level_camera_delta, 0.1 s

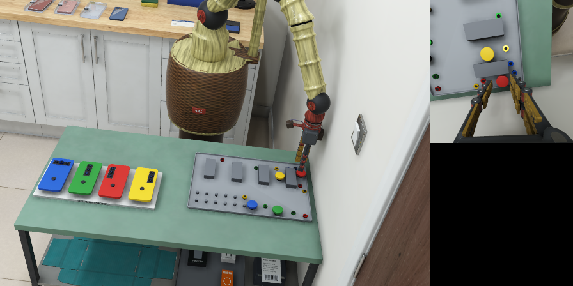R 444 1143 1364, -1 100 0, 17 0 99, 44. Base. Camera 1220, 6 62 78, 100 -9 0

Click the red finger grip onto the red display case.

R514514501500494499499 B500500500
